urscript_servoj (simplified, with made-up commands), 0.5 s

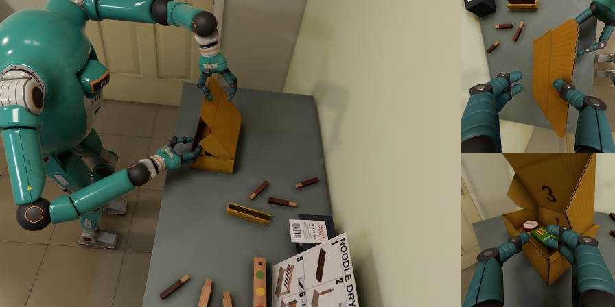R joints 21 56 -25 113 98 -14 45, 503 -151 944, 65 75 -14, 75 -66 1, 27, tips 0 -23 145, 12 22 147, -12 21 146. L joints 103 21 -48 63 73 -94 52, 577 -78 1114, 28 -23 -93, -94 11 -31, 49, tips 0 34 145, 12 -33 147, -12 -33 146. Torso joints 472. Base. Camera 580 -1001 1956, 4 63 -77, 99 5 10
right: servoj([0.3637, 0.9815, -0.4349, 1.9792, 1.7096, -0.2454, 0.7917])
right: rq_move(200)
right: set_thumb([0.000, -0.023, 0.145])
right: set_index([0.012, 0.022, 0.147])
right: set_middle([-0.012, 0.021, 0.146])
left: servoj([1.8030, 0.3602, -0.8391, 1.1010, 1.2695, -1.6395, 0.9066])
left: rq_move(155)
left: set_thumb([0.000, 0.034, 0.145])
left: set_index([0.012, -0.033, 0.147])
left: set_middle([-0.012, -0.033, 0.146])
set_torso([0.472])
set_base([0.000, 0.000, 0.0000])

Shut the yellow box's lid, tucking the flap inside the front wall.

right: servoj([0.3514, 0.9498, -0.4196, 1.9547, 1.7496, -0.2752, 0.7409])
right: rq_move(197)
right: set_middle([-0.012, 0.024, 0.147])
left: servoj([1.7565, 0.3792, -0.8460, 1.2494, 1.2490, -1.6571, 1.0228])
left: rq_move(152)
left: set_thumb([0.000, 0.035, 0.146])
set_base([0.000, 0.000, -0.0001])
